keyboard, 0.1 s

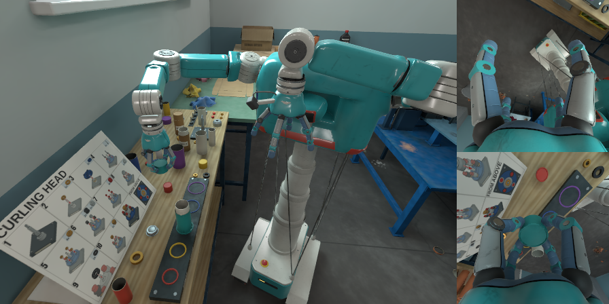R -213 471 602, 1 100 0, 96 -1 -27, 40, tips 0 -26 122, 27 0 122, 0 27 122, -26 0 122. L 138 307 505, 0 100 0, -89 0 46, 126, tips 0 73 123, 73 0 123, 0 -73 123, -73 0 123. Base. Camera 663, 1 57 82, 100 -2 0

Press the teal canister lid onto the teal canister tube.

R> d13 s18 q2 x15
